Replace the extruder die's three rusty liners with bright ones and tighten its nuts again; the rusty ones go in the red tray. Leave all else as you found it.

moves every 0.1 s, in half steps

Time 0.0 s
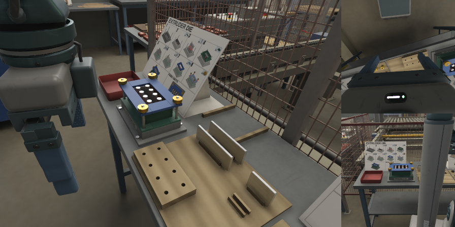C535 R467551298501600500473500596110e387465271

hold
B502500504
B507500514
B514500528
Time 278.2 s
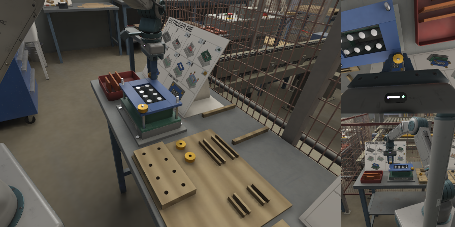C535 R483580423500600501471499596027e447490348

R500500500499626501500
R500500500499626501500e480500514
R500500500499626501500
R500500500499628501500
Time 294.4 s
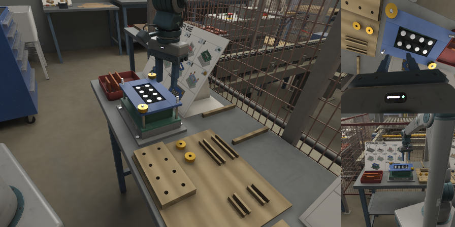C535 R498571387500600500416500554046e447479326

R554518371500390500500
R554518374500388500500e516490427
R554522377500386500497e519496427
R550528381500386500500
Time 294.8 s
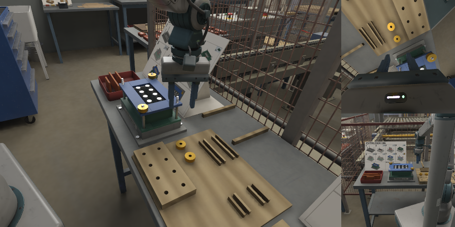C535 R509575362500600500402500481046e450477311

R542548399500384500500
R533570422500384500500
R523588448500392500500
R514590471500404500500
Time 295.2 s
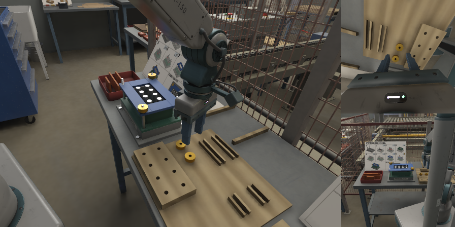C535 R515590348500600500443500418046e458480302

R507574487501428499500
R503552494501452499500
R500526500501476499500
R499510501500490500500
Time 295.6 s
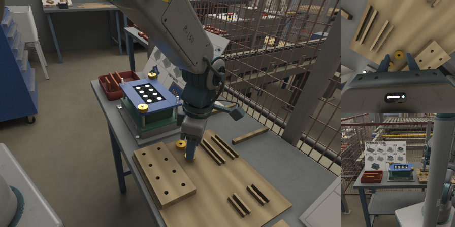C535 R516599347501600500470501405046e465485299

hold
hold
hold
R497514497500502500500
R496526496500504500500
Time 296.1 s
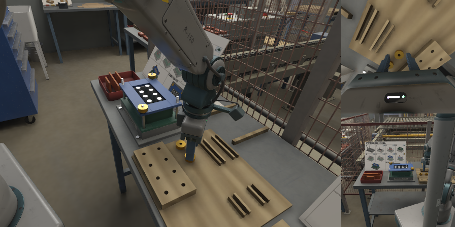C535 R516600347500600500470500405046e466486299

R494534497
R497528500
R500518500
hold
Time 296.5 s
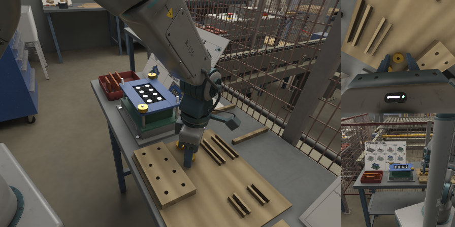C535 R515606346500600500468500405046e468488300

hold
R500498500500500500472
hold
hold
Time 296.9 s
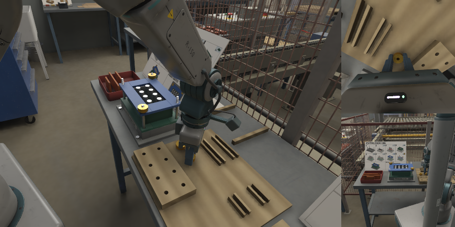C535 R515606346500600500468500405027e468488300

hold
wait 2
R500480500500498500500
R499456501500494500500
R496420504500482500500
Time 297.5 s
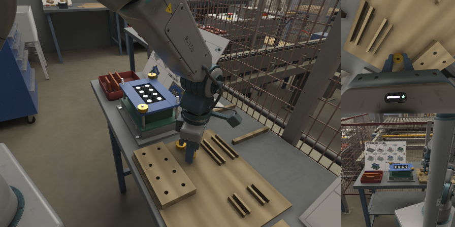C535 R515602347500600500470500405027e467486299

R490398510500472500500
R477384522500462500500
R461388537500458500500
R440410562500456500500
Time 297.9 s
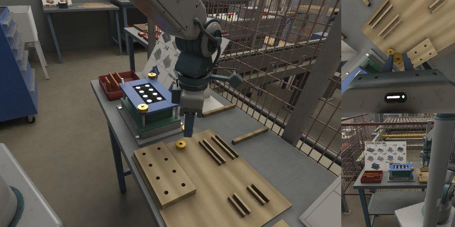C535 R511580351501600500493501400027e455478297

R424438580499458501500
R413466594499460501500e480490525
R410480597500462500500
R407486596501464501500
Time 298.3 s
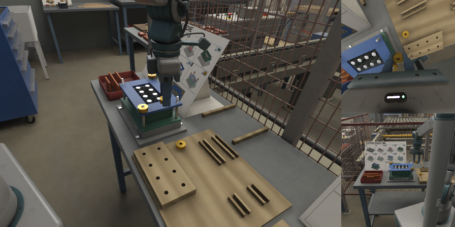C535 R494571368501600500521500402027e449475302

R407484599501464501500
R407484599500464500500
R408484598500464500500
R408486595500464500500
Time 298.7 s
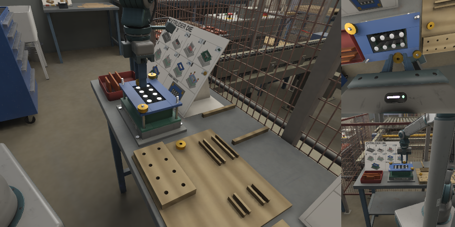C535 R476568388501600500545499411027e449476311

R410488597501464501500
R420502587500464500500
R432516573500466500500
R458528546500474500500
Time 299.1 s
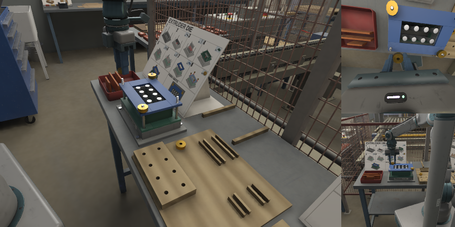C535 R459568405501600499565499424027e452480323

R480530522501482501500
R496522504
hold
hold
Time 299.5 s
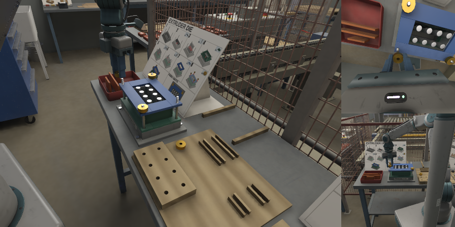C535 R457573408500600500571500430027e454482326

R500498500
hold
R501500501
R504504504
R507506507
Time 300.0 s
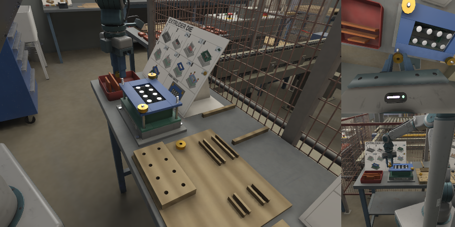C535 R457573409500600500571500430027e454483326

R507508507501498499500
R507506507
R504508504
R503510503
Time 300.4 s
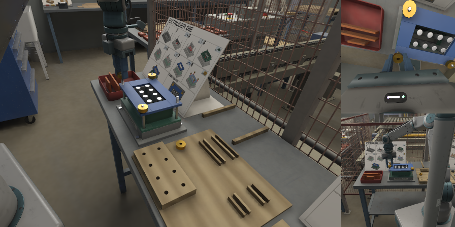C535 R458575410501600501572500430027e455484327

R500512500
R499512499
R500512500
R500512500
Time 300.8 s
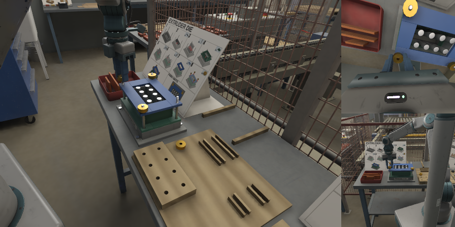C535 R458578410501600501572500430027e456485328

R500512500
R499512499
R500510500
R500506500
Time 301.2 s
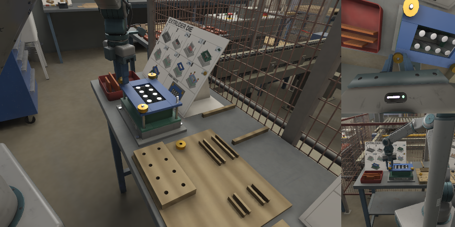C535 R458579410501600501572500430027e457485329

R499504499
hold
hold
R500502500500550500500
R500502500500598500500
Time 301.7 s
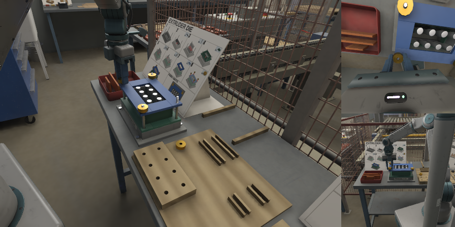C535 R458579410501600501556500417027e456485329

R500502500500626500500
R500502500500628500500
R500502500500628500500
R500502500500628500500
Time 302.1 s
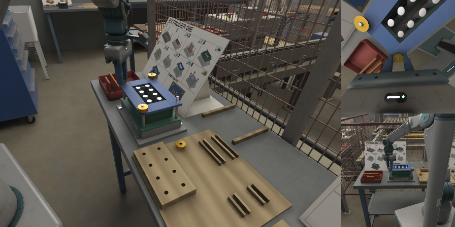C535 R458579410501600501472501404027e447481332

R500502500500628500500
R500502503500628500500
R500502503500628500500
R500502503500628500500e479494509
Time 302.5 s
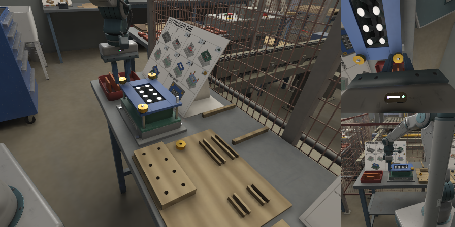C535 R458579410501600500408501461027e440479334

R500502503500628500500
R500502503500628500500
R500502503500628500500
R500502503500628500500
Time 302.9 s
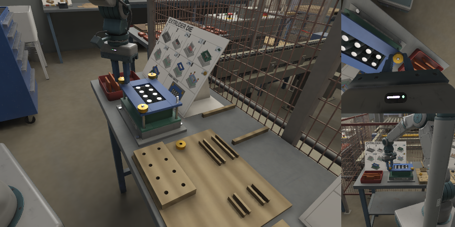C535 R458579410500600500411500546027e436478336

R500502503501628499500
R500502503501628499500
R501502501500628500500
R501502501500628500500
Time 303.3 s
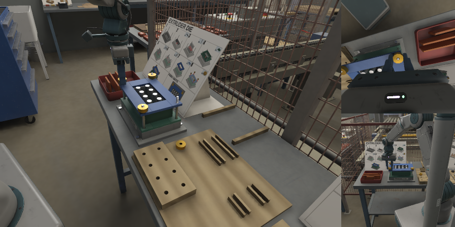C535 R458579410500600500479500598027e431477338

R501502501500628500500
R503502503500628500500
R501502501500628500500
R501502501500628500500
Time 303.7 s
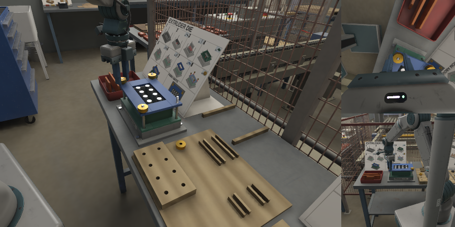C535 R458580410500600501562499578027e426477340

R501502501500630500500
R501502501500620500500
R501502501500580500500
hold
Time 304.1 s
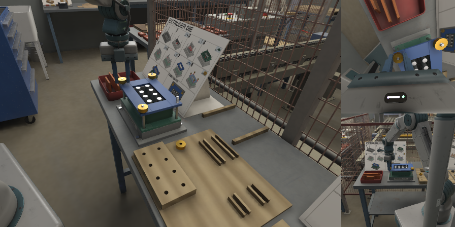C535 R458580410500600501598499521027e422477342

hold
hold
R500500500500500500500
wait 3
R501500501500450500515
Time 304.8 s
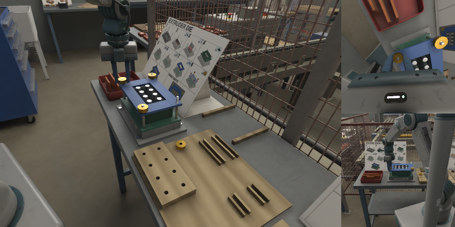C535 R458580410500600501598499522027e422477342

R501500501500400500512
R501500501500374500500
R501500499500374500500
R499500499500372500500
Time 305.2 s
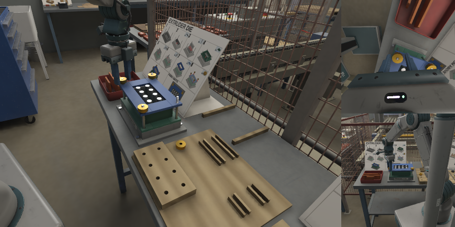C535 R459580410500600501549499587039e425477341

R500500500500372500500
R500500500500372500500
R500500500500374500500
R500500500500374500500
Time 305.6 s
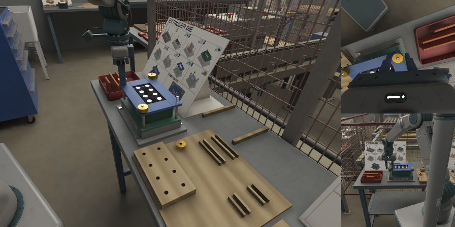C535 R458580410501600501464500593039e430477339

R500500500500372500500
R501500499500372500500
R501500499500372500500
R500500500500374500500
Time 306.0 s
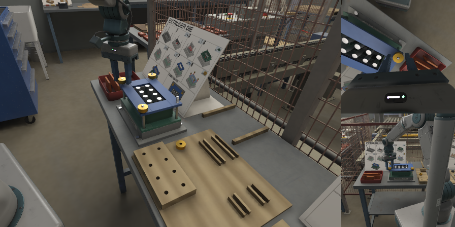C535 R459580410501600501405500531039e434478337

R500500500500374500500e531506487
R500500500500372500500
R501500499500372500500
R500500500500372500500
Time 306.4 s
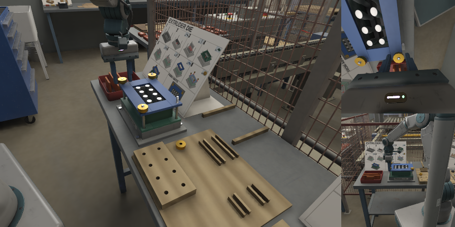C535 R459580410501600501415501447039e440479334

R499500499500374500500
R500500500500374500500
R500500500500374500500
R500500500500372500500
